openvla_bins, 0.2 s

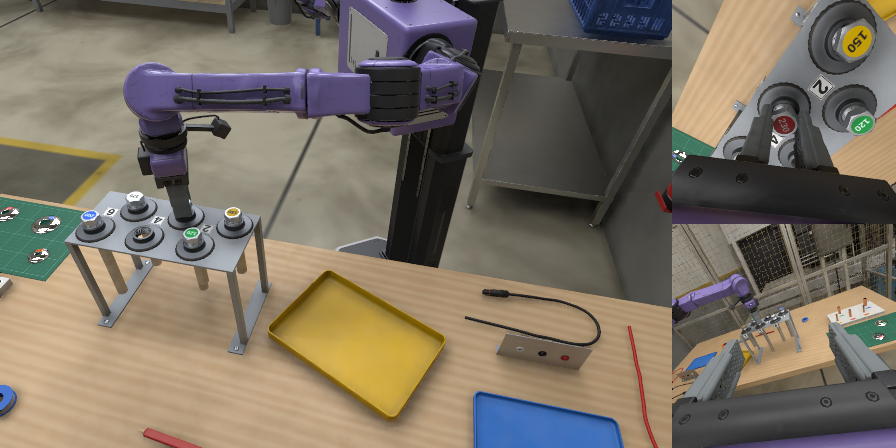R -360 -612 1148, -18 71 -68, -97 -2 24, 94. L -269 -35 812, -3 73 68, 25 66 -71, 26. Camera 780, 3 -73 -68

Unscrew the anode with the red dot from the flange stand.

128 128 128 128 128 128 255 128 128 128 127 127 128 0
